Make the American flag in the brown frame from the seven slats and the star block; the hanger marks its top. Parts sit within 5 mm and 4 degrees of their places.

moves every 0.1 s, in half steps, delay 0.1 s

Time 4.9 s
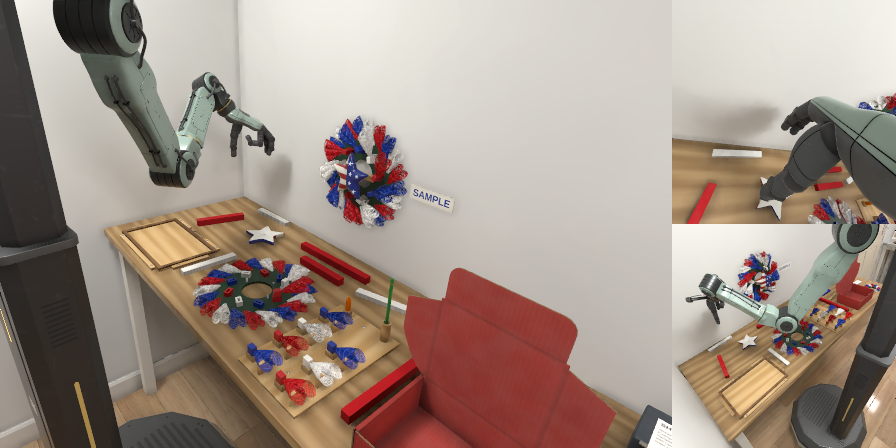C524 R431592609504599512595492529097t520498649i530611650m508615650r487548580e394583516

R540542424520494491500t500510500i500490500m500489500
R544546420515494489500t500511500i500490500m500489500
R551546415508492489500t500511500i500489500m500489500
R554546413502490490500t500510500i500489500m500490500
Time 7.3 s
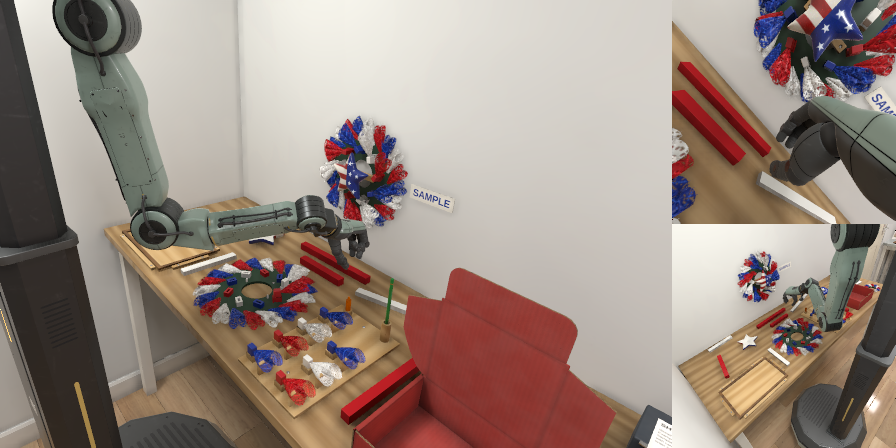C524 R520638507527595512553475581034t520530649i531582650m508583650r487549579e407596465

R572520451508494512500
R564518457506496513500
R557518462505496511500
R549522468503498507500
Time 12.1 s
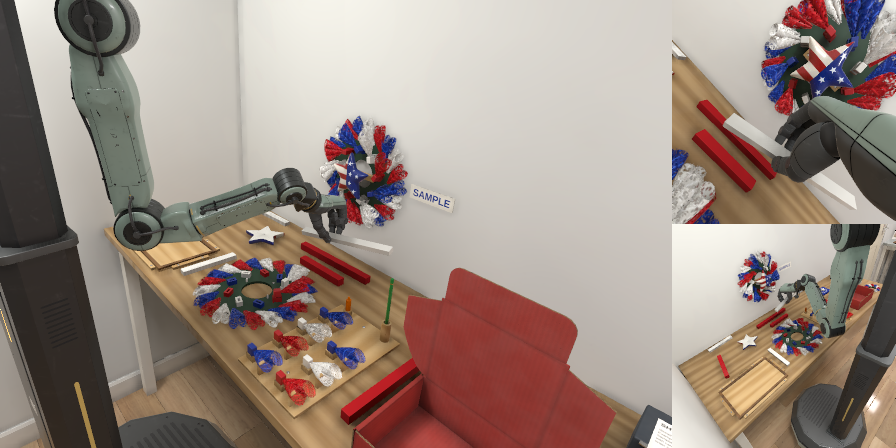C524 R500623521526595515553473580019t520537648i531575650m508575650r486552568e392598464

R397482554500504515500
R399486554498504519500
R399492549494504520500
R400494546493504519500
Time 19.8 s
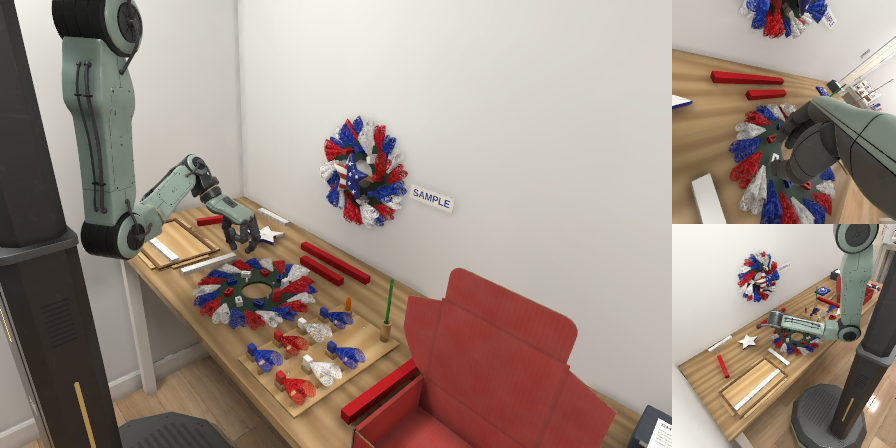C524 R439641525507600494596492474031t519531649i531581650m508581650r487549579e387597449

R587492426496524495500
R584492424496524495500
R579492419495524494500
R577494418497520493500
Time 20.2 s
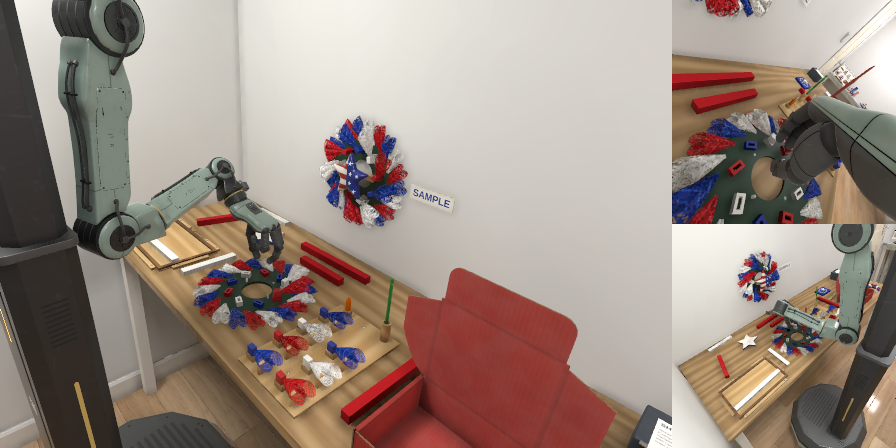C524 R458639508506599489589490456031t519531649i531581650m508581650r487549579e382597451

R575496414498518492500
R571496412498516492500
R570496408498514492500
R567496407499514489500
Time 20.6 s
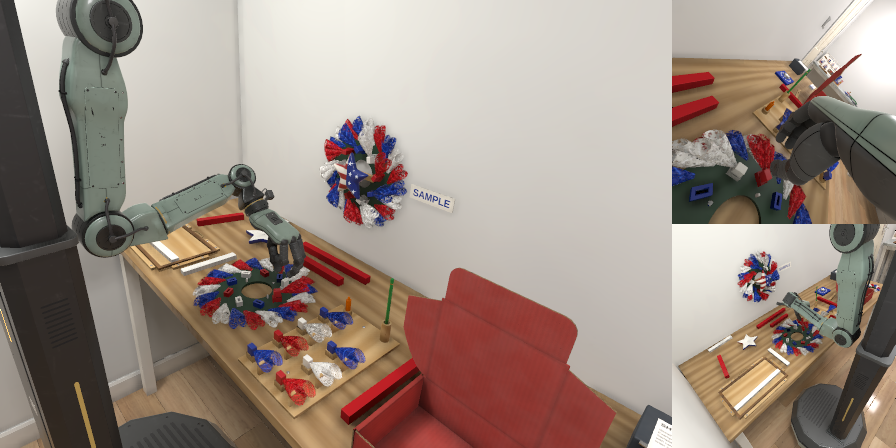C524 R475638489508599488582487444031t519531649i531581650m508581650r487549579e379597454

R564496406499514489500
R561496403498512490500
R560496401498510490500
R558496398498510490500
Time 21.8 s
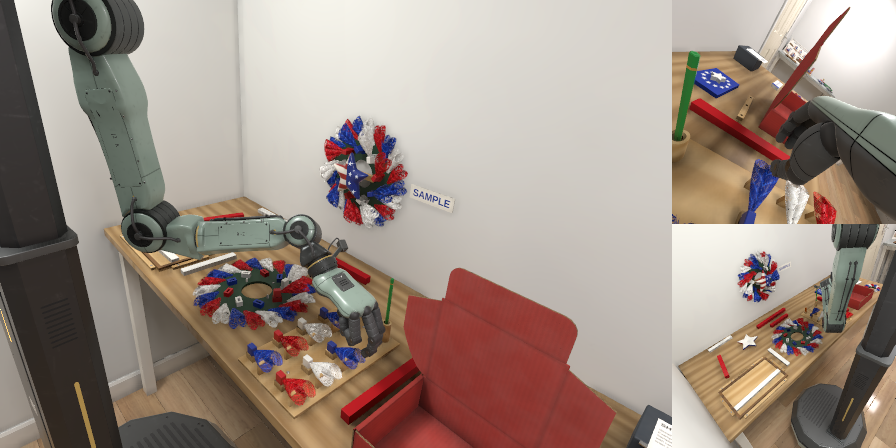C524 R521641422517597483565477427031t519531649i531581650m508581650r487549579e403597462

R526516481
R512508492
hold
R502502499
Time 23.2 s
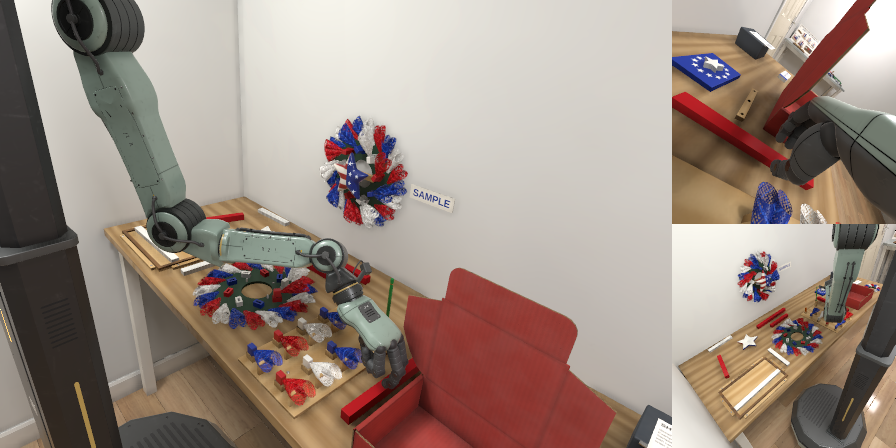C524 R530652414508599490566487426031t519531649i531581650m508581650r487549579e417594458

R506530493508502507500t500501500i500499500m500498500
R501522497504500503500t500505500i500496500m500494500
R500512500
R498504501500500500500t500504500i500496500m500494500
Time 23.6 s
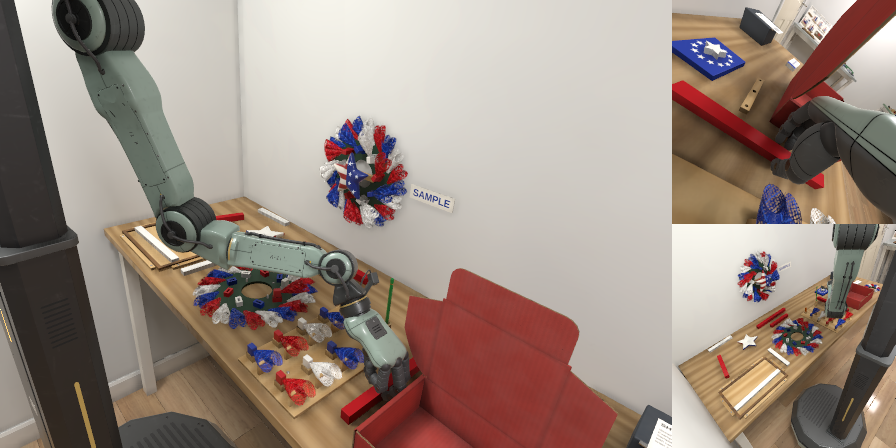C524 R531658413503600497567495426025t519534649i531578650m508577650r487549579e423592455

Rt500499500i500496500m500499499
Ri500495500
Rt500504499i499499500m500497499
Rt501513497i499498499m500493498r500500498
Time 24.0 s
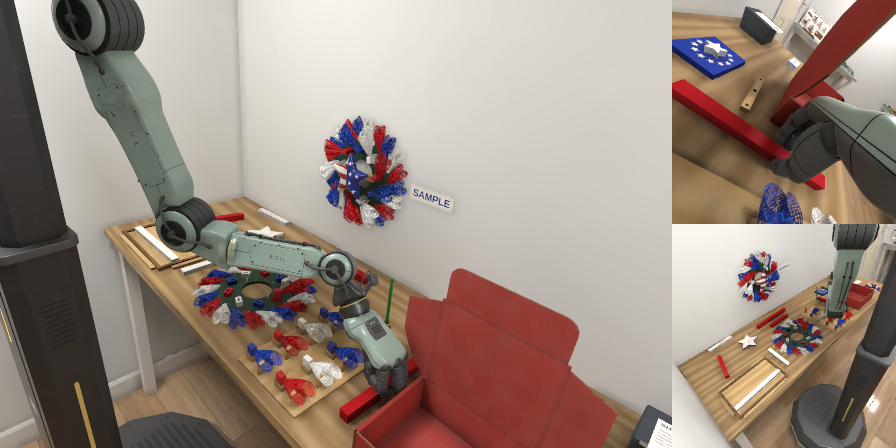C524 R531658413503600496566495425023t519533649i531574650m508575649r487549579e423592455

Rt502519495i499495498m499491497r500500496
Rt502520494i499492497m499490496
Rr500500497
R500498500r500500497
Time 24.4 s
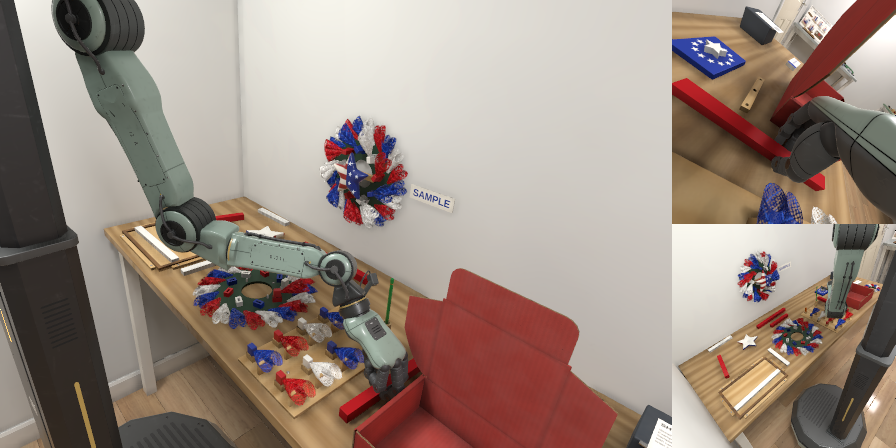C524 R531658413503600496566495425019t520536648i531575650m508574650r487549576e423592455

R499480498r500500497
R491460495502500499500r500501497
R469442486504502498500t501518495r500501497
R444432475507502497500
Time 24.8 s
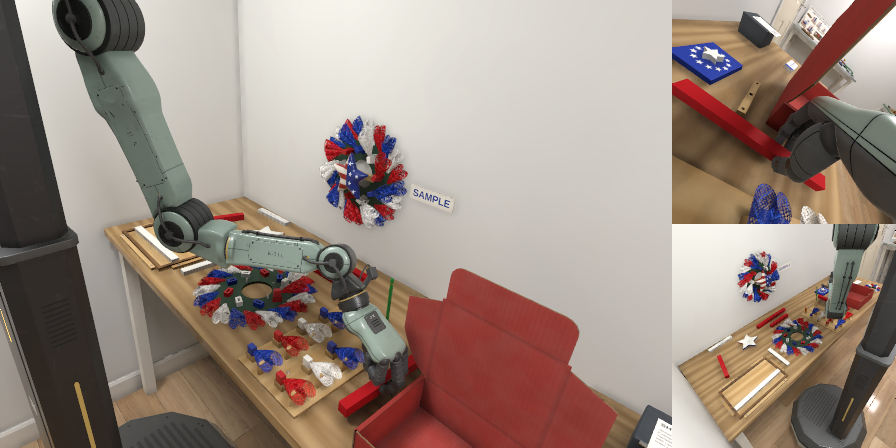C524 R529652413503600497566496425019t520537648i531575650m508574650r487549572e422592455

R425428477510500498500r500501497
R415430482510498498500
R411432499509496496500
R410432520507492497500r500501499
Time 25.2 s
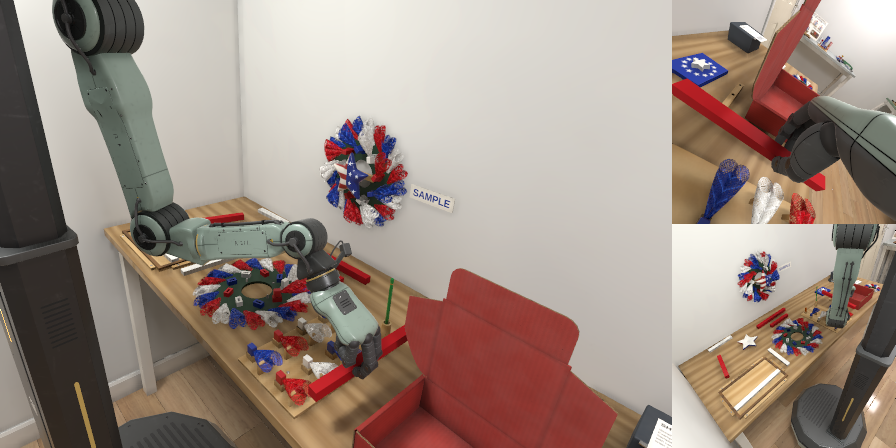C524 R513637409507600504567498425019t520536648i531575649m508574650r487551568e409596456

R413436545506490499500
R417444574504488503500
R429460595499486507500
R450480605497488508500
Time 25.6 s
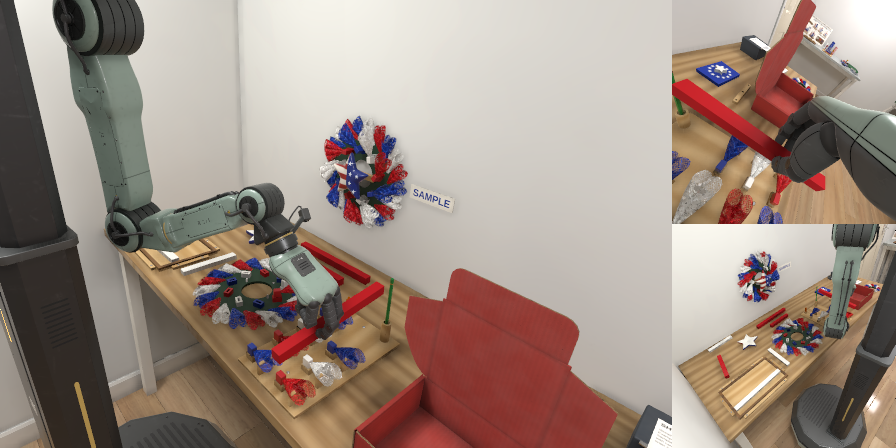C524 R494623421507600507572500431019t520536648i531575649m508574650r487551568e392598462

R463494605496492511500
R471500599493492510500
R477504592493492508500
R477504588494494507500
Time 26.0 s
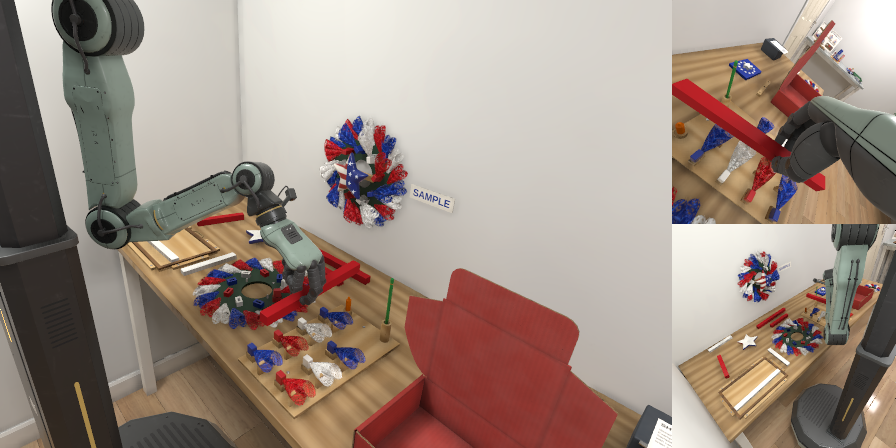C524 R486622443501600501577500436019t520536648i531575649m508574650r487551568e381597464

R474504587494494505500
R472502588493492503500
R468502588495492504500
R464502588498490505500
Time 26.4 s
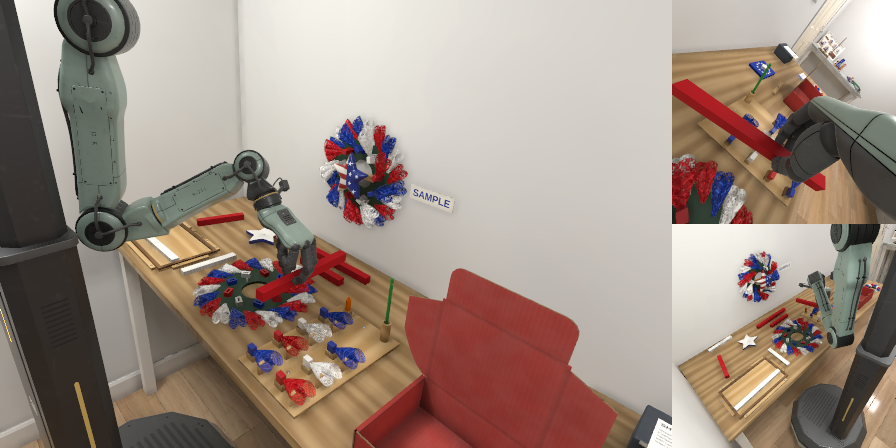C524 R480622462498600495580499440019t520536648i531575649m508574650r487551568e377597461

R457502588498488505500
R453502588501486506500
R447502591502484508500
R443502591502484508500
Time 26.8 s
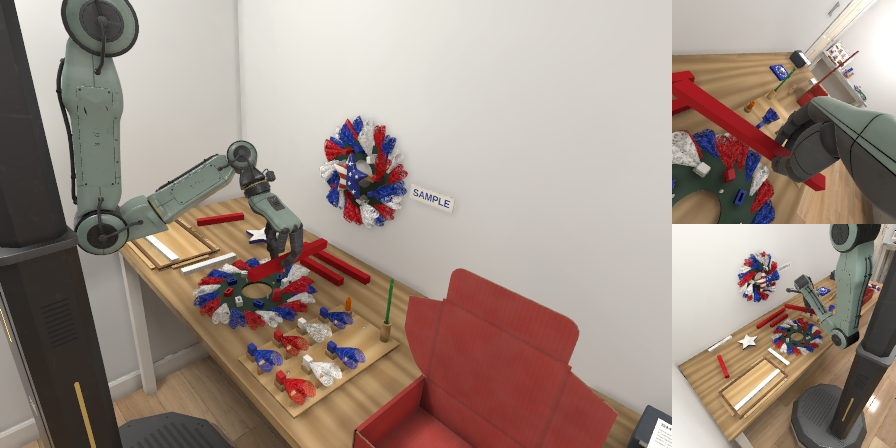C524 R470622481495600492585501448019t520536648i531575649m508574650r487551568e377597456

R439506588503484507500
R438508584503482505500
R436510581502480504500
R434512577502480504500
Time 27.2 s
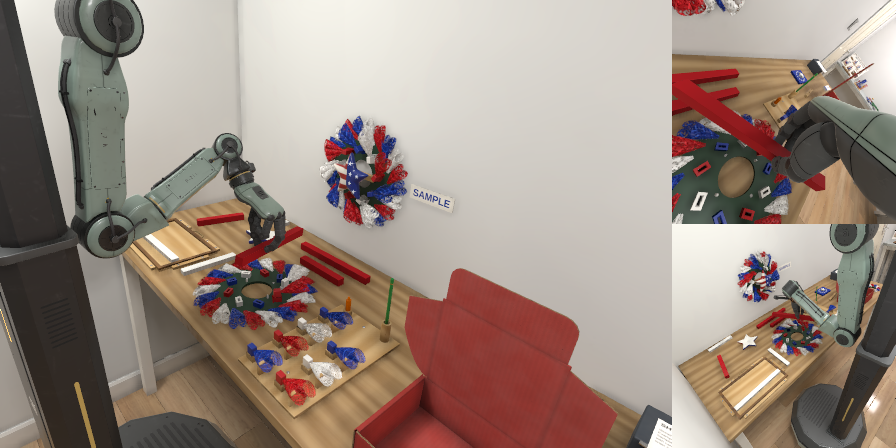C524 R456624500493599491591503459019t520536648i531575649m508574650r487551568e380597452

R434512572502480504500
R433512569503478501500
R427514565502476499500
R423516562502476499500t500518495m500489496
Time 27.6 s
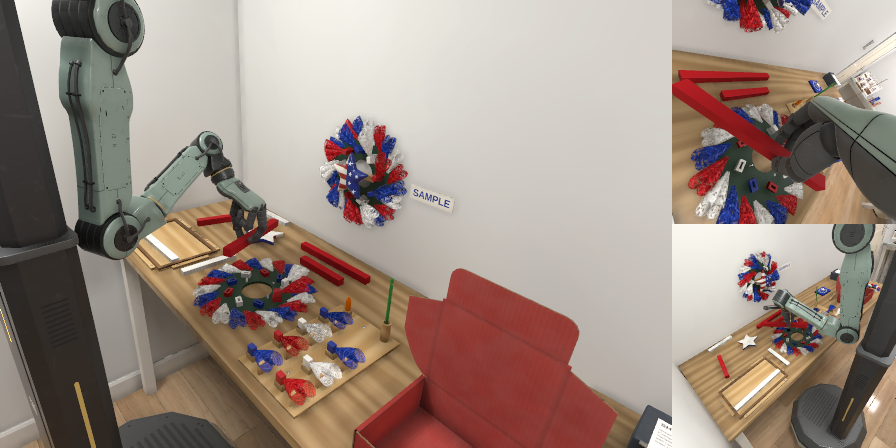C524 R441626516494599490597503475019t520536648i531575649m508574650r487551568e384597450

R419518558503476501500
R412520552504474503500
R408520549505472502500
R407522546505470502500
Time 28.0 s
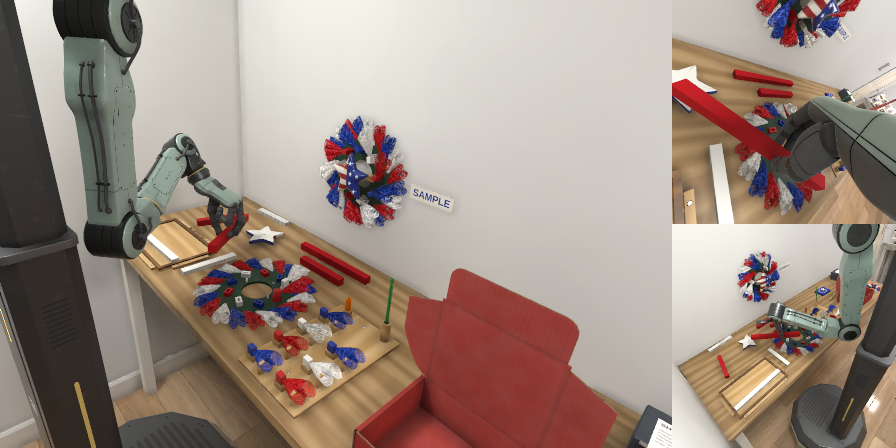C524 R423630528498600490600502494019t519536649i531574649m509574650r487551568e388597449

R403524543504468503500
R400524542505466502500
R398526541507462501500
R393528541508458503500
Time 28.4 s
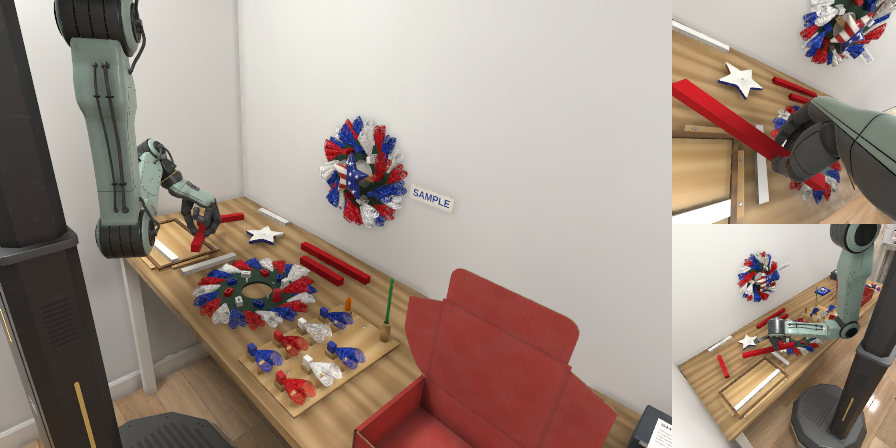C524 R401635537501600493598501519019t520536649i531574649m509574650r487551568e393597450

R389528541508456503500
R384530536509454500500
R383532528512452501500
R391532522510456502500
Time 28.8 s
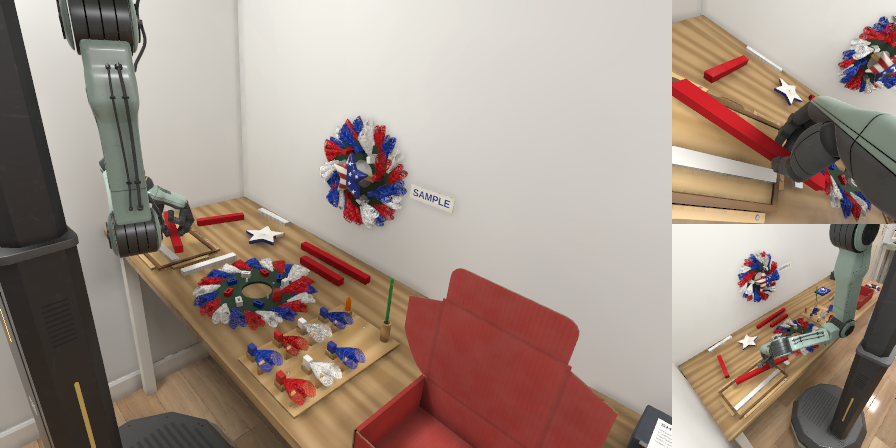C524 R377642546503600500586497551019t519536649i531574649m509574650r487551568e395597454

R416530513508466503500
R443528506506478504500
R472522502504488503500
R491514500i499494498
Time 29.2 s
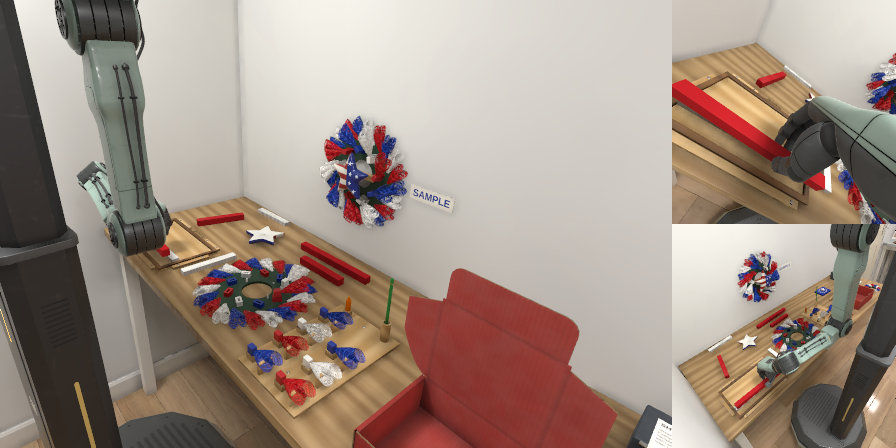C524 R361648548502600505573495568019t519536649i531574649m509574650r487551568e396597456

R500508500
hold
R500500500
hold
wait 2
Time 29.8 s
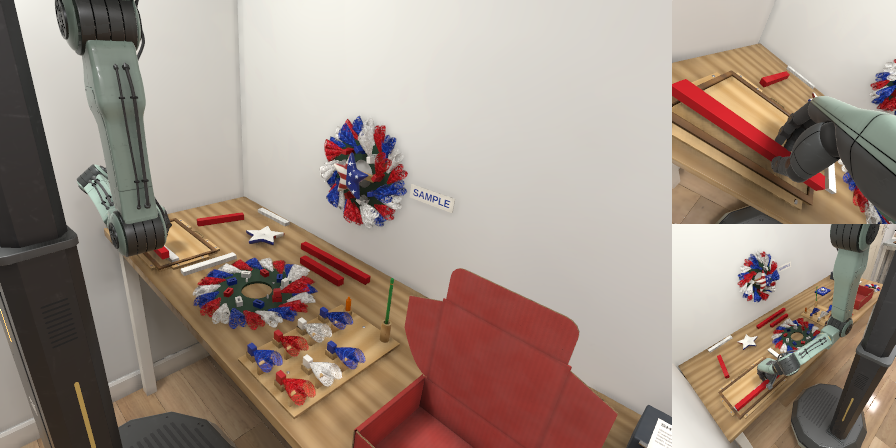C524 R360650548502600506572495569019t519536649i531575649m509574650r487551568e396597456

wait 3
R498500501494498496500
R496502502490496493500
R496510502493498494500
R498518501
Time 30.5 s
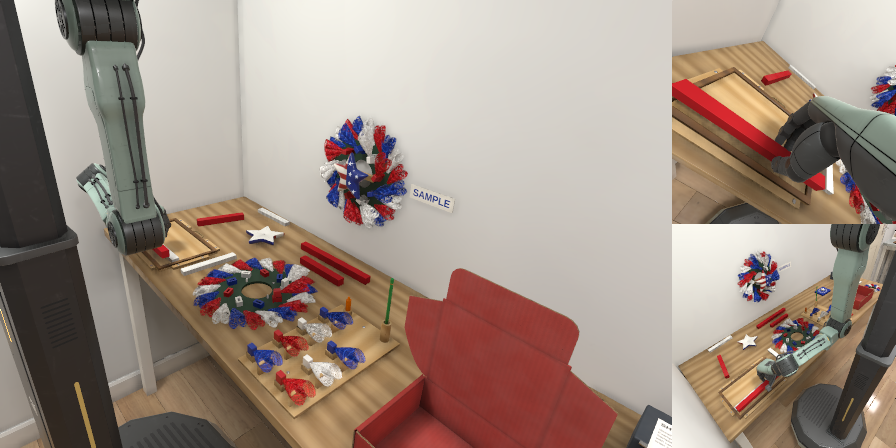C524 R360650548505600501571496570019t519536649i531575649m509574650r487551568e395597457

R500518500
R500516500
R496510500504500494500
R491504500510498489500
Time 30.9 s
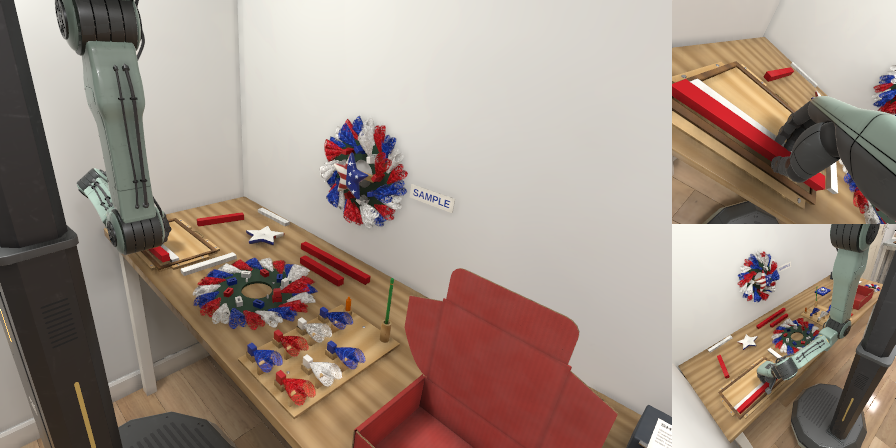C524 R360654548506600501571495570019t519536649i531575649m509574650r487551568e394597458

R492506497517498490500
R497512495519500493500m499489495
R500508496
R499502498
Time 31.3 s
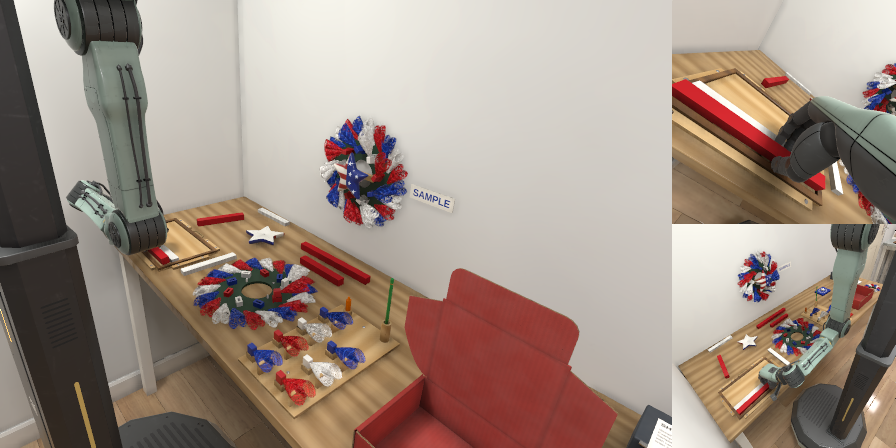C524 R359656548513598512570482569019t519536649i530574649m508573650r487551568e395597458

R498500501500500500500
hold
Rt500514496i500496499m499491496
Rt500505499i500499500m500497499
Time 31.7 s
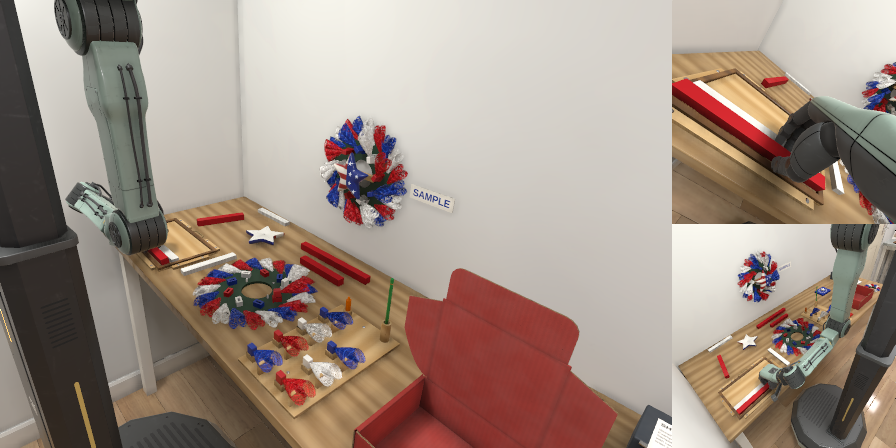C524 R359656548513598512570482569019t519536649i530574649m508573650r487551568e395597458

Rt500499500i500501500m500501500
hold
R500498500i500501500m500501500
Rt500499500i500501500
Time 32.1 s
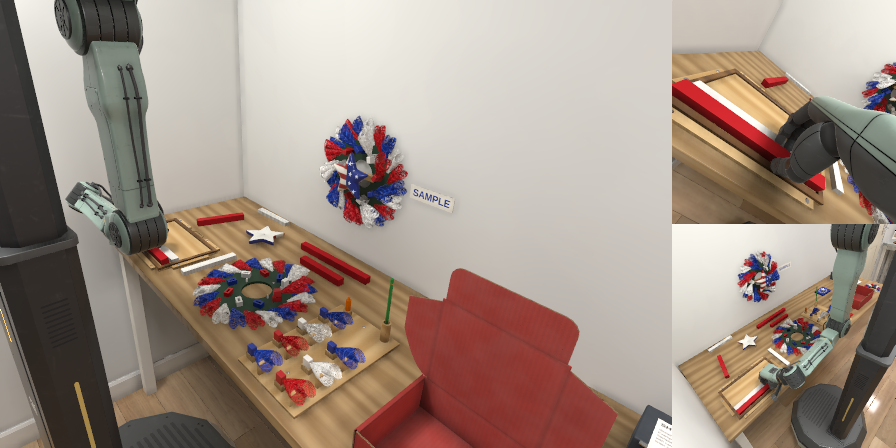C524 R359656548513598512570482569023t519534649i531576650m508575650r487551568e395597458

Rt500497500i500503500m500503500
Ri500502500
Rm500504500r500499503
Rt500500499i500501500r500497507
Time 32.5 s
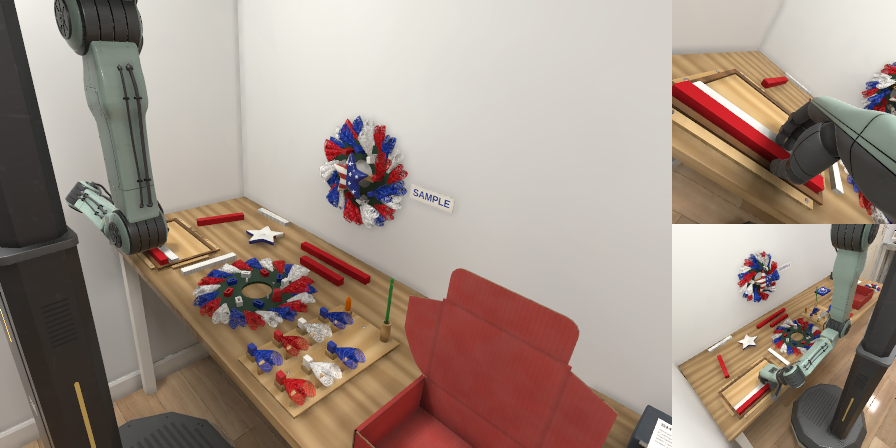C524 R359656548513598512570482569028t519531649i531578650m508578650r487551568e395597458

Rt500501500r500497508
Ri500501500r500499507
Ri500501500r500500505
R500498500
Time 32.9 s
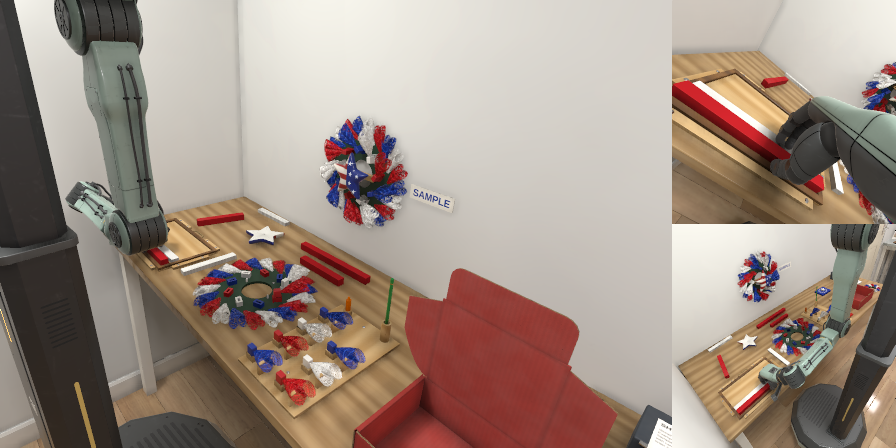C524 R359656548513598512570482569029t519532649i531579650m508580650r487548577e395597458

R500494500t500499500i500502500m500501500
R501482502r500500501
R502466510500498500500
R507450530498490501500
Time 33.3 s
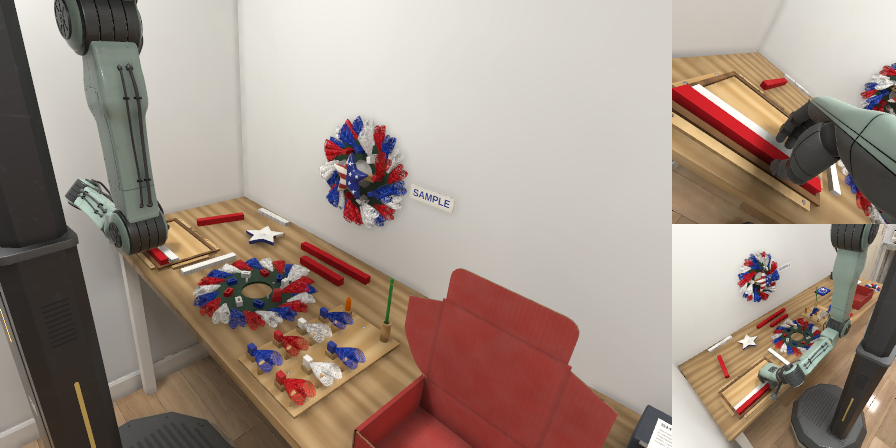C524 R359653548513598512570482570031t519531649i531581650m508581650r487548579e396597458

R514444549497480504500
R523460560494474505500
R532476564494468507500
R538486564495466509500
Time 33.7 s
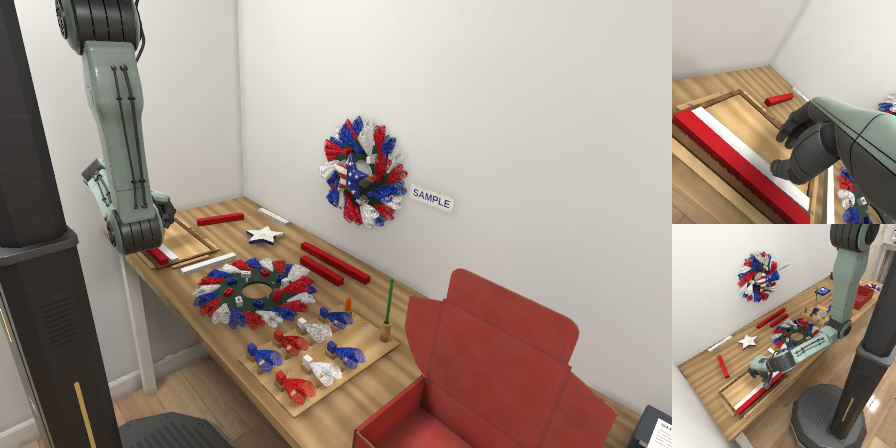C524 R362643560508599510558487581031t519531649i531581650m508581650r487548580e394597457

R549492548498466505500
R555496532500466504500
R555500523500466504500
R557500513500466500500
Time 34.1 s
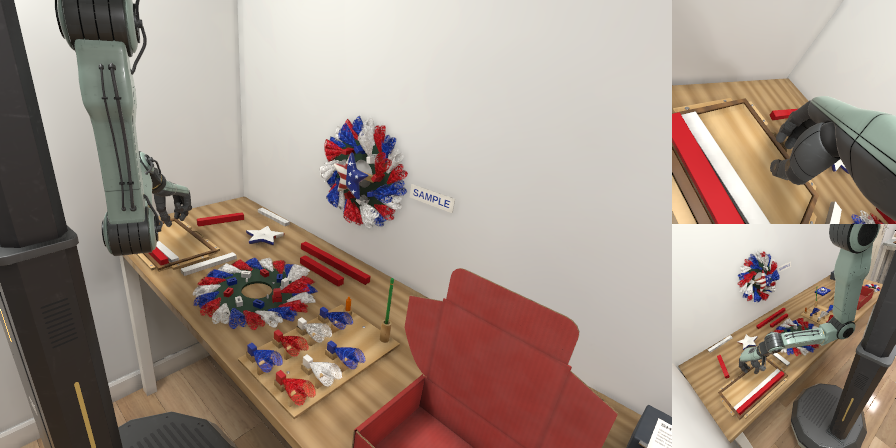C524 R373641569500600508535493593031t519531649i531581650m508581650r487548580e393597454

R558500502499466498500
R556500498496468497500
R556500492495468498500
R554500484494466496500
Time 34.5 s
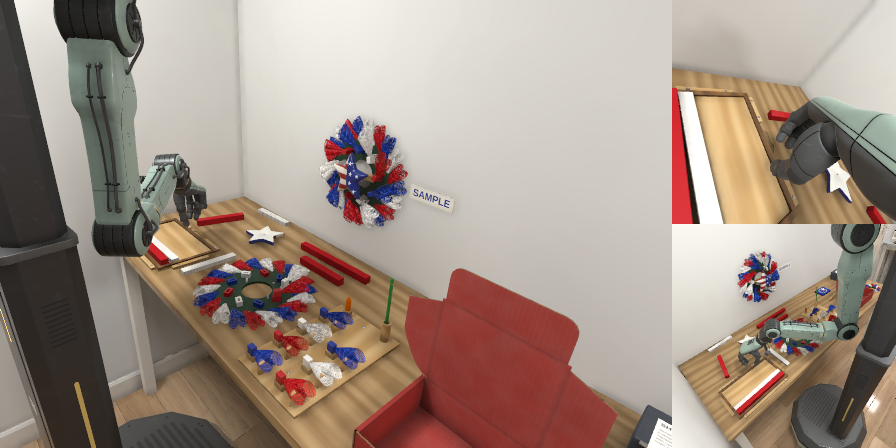C524 R385641570499600505510495599031t519531649i531581650m508581650r487548580e390597451

R552502480494464496500
R551502472497464499500
R550500466500464500500
R548500460504464500500
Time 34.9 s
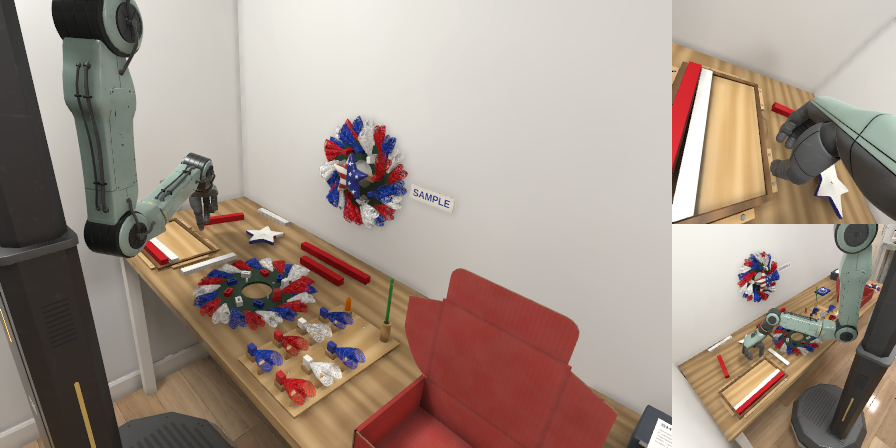C524 R397642564499600502482497598031t519531649i531581650m508581650r487548580e387597452

R544502453508464503500
R542504447511464506500
R536504446513466505500
R533508438514468507500
